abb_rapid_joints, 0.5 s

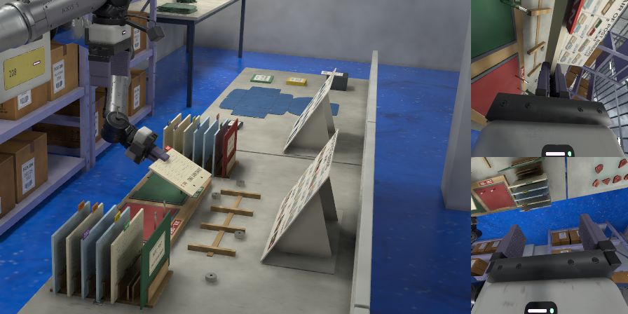R joints 106 60 -82 119 108 -105 62, 420 -280 540, 0 0 -100, 0 -100 0, 94. L joints 23 70 -86 127 -43 -61 22, 355 310 156, 89 -5 -45, 45 3 89, 6. Torso joints 498. Base. Camera 922 -1574 862, -17 93 -33, 98 20 6
T_ROB_R: MoveAbsJ [106.0,59.6,-81.9,118.6,108.1,-104.9,62.0], vmax, fine, tool0;
T_ROB_R: g_MoveTo 94.0;
T_ROB_L: MoveAbsJ [23.0,69.8,-85.9,127.2,-42.8,-60.9,22.2], vmax, fine, tool0;
T_ROB_L: g_MoveTo 5.6;
Set_torso [497.7];
Set_base [0.0,0.0,0.0];

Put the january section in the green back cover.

T_ROB_R: MoveAbsJ [106.0,59.5,-81.9,118.5,108.1,-105.0,62.0], vmax, fine, tool0;
T_ROB_L: MoveAbsJ [10.0,73.4,-88.1,115.1,-74.1,-72.9,46.0], vmax, fine, tool0;
T_ROB_L: g_MoveTo 0.1;
Set_base [0.0,0.1,0.0];
